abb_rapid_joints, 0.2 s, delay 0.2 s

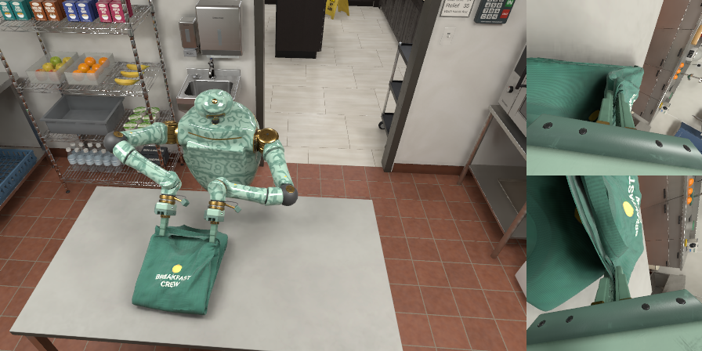R joints 130 28 -120 114 -148 76 -11, 609 -112 129, 74 0 -67, 67 -1 74, 6. L joints 89 29 -72 113 73 -114 21, 608 96 126, 74 0 -67, 67 -1 74, 7. Torso joints 224. Base. Camera 1504 451 1297, -74 -12 -66, -16 99 0
T_ROB_R: MoveAbsJ [130.1,27.6,-120.1,114.1,-148.1,76.4,-10.8], vmax, fine, tool0;
T_ROB_R: g_MoveTo 6.0;
T_ROB_L: MoveAbsJ [88.7,28.8,-72.5,113.1,72.6,-114.5,21.0], vmax, fine, tool0;
T_ROB_L: g_MoveTo 6.8;
Set_torso [224.2];
Set_base [0.0,0.0,0.0];

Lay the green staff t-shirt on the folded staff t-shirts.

T_ROB_R: MoveAbsJ [128.3,28.0,-121.5,119.7,-151.9,79.1,-6.5], vmax, fine, tool0;
T_ROB_R: g_MoveTo 4.4;
T_ROB_L: MoveAbsJ [85.9,30.1,-74.7,118.5,73.5,-117.6,26.7], vmax, fine, tool0;
T_ROB_L: g_MoveTo 4.6;
